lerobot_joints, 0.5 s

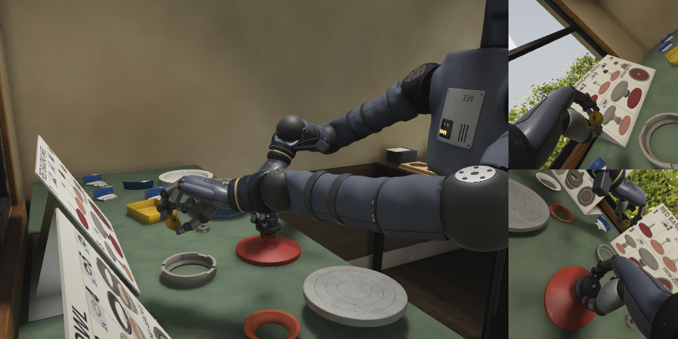R joints 47 43 -55 116 53 -69 18, 499 -106 86, 0 0 -100, 74 67 0, 37, tips 15 21 124, 24 73 125, 6 73 125, -10 41 62, -21 39 57. L joints 70 34 -87 91 -8 -35 78, 703 54 152, 65 -17 -74, -64 40 -65, 22, tips 14 -27 124, 24 -64 125, 6 -64 125, -10 -43 56, -22 -42 51. Torso joints 676. Base. Camera 644 800 434, -12 -96 -24, -99 12 0
{"right_j1.pos": 46.7, "right_j2.pos": 43.0, "right_j3.pos": -54.5, "right_j4.pos": 115.5, "right_j5.pos": 52.6, "right_j6.pos": -69.3, "right_j7.pos": 17.5, "right_grip.pos": 38, "right_thumb_x.pos": 15.5, "right_thumb_y.pos": 21.3, "right_thumb_z.pos": 124.1, "right_index_x.pos": 23.7, "right_index_y.pos": 73.3, "right_index_z.pos": 125.3, "right_middle_x.pos": 6.4, "right_middle_y.pos": 72.8, "right_middle_z.pos": 125.4, "right_ring_x.pos": -9.9, "right_ring_y.pos": 40.5, "right_ring_z.pos": 62.4, "right_little_x.pos": -21.0, "right_little_y.pos": 39.5, "right_little_z.pos": 56.6, "left_j1.pos": 69.7, "left_j2.pos": 34.0, "left_j3.pos": -86.8, "left_j4.pos": 91.4, "left_j5.pos": -7.8, "left_j6.pos": -35.2, "left_j7.pos": 78.0, "left_grip.pos": 23, "left_thumb_x.pos": 13.9, "left_thumb_y.pos": -27.4, "left_thumb_z.pos": 124.2, "left_index_x.pos": 23.6, "left_index_y.pos": -64.3, "left_index_z.pos": 125.4, "left_middle_x.pos": 5.9, "left_middle_y.pos": -64.0, "left_middle_z.pos": 125.2, "left_ring_x.pos": -10.1, "left_ring_y.pos": -42.9, "left_ring_z.pos": 55.9, "left_little_x.pos": -21.8, "left_little_y.pos": -41.7, "left_little_z.pos": 50.9, "t1.pos": 676.1, "forward.pos": 0.0, "left.pos": 0.0, "turn_left.pos": 0.0}

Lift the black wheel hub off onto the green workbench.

{"right_j1.pos": 52.8, "right_j2.pos": 46.5, "right_j3.pos": -48.3, "right_j4.pos": 119.6, "right_j5.pos": 57.8, "right_j6.pos": -75.8, "right_j7.pos": 21.9, "right_grip.pos": 23, "right_thumb_x.pos": 17.0, "right_thumb_y.pos": 42.6, "right_thumb_z.pos": 119.1, "right_index_x.pos": 22.6, "right_index_y.pos": 62.4, "right_index_z.pos": 123.4, "right_middle_x.pos": 5.5, "right_middle_y.pos": 60.8, "right_middle_z.pos": 122.3, "right_ring_x.pos": -9.8, "right_ring_y.pos": 41.4, "right_ring_z.pos": 57.1, "right_little_x.pos": -20.7, "right_little_y.pos": 39.5, "right_little_z.pos": 52.7, "left_j1.pos": 69.8, "left_j2.pos": 34.0, "left_j3.pos": -86.8, "left_j4.pos": 91.6, "left_j5.pos": -7.8, "left_j6.pos": -35.3, "left_j7.pos": 78.0, "left_grip.pos": 7, "left_thumb_x.pos": 15.1, "left_thumb_y.pos": -44.3, "left_thumb_z.pos": 119.2, "left_index_x.pos": 22.3, "left_index_y.pos": -54.7, "left_index_z.pos": 122.5, "left_middle_x.pos": 5.8, "left_middle_y.pos": -56.7, "left_middle_z.pos": 122.4, "left_ring_x.pos": -10.2, "left_ring_y.pos": -43.2, "left_ring_z.pos": 55.6, "left_little_x.pos": -21.4, "left_little_y.pos": -41.7, "left_little_z.pos": 50.9, "t1.pos": 676.3, "forward.pos": 0.0, "left.pos": 0.0, "turn_left.pos": 0.0}
